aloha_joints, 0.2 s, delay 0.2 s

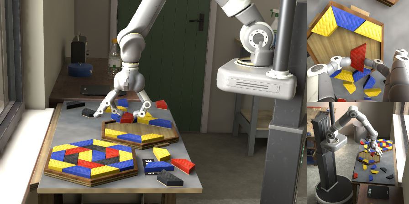R joints -17 37 22 116 -35 37 33, 451 284 920, 1 0 -100, 97 26 1, 33, tips 0 -30 158, 30 112 167, 0 26 160, -30 113 166. Torso joints 835. Base. Camera -270 1809 1465, 36 -89 -28, -92 -39 5
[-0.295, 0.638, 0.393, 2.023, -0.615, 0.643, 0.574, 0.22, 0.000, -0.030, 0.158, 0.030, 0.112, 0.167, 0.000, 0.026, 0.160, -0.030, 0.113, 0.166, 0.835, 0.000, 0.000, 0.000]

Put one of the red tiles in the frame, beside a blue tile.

[-0.224, 0.543, 0.427, 2.277, -0.680, 0.487, 0.542, 0.12, 0.000, -0.029, 0.158, 0.030, 0.117, 0.162, 0.000, 0.025, 0.159, -0.030, 0.114, 0.166, 0.836, 0.000, 0.000, 0.000]
